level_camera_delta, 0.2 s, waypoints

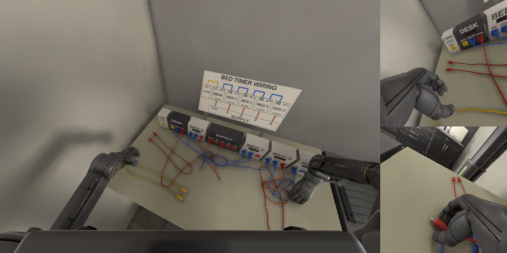R 522 691 124, 9 99 -11, -73 -1 -68, 27, tips 13 20 104, 18 59 106, 3 59 105, -10 60 102, -23 61 92. L -261 584 273, 14 99 3, 17 0 -99, 28, tips 13 -19 104, 17 -60 105, 3 -59 105, -11 -60 102, -23 -62 91. Base. Head 0 50. Camera 705, 0 77 64, 100 0 0

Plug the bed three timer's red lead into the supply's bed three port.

R500500500500500500492t500504500i500494500m500495500r500495500l500496500 L500500500500500500499t500500500i500500500m500500499 E500500
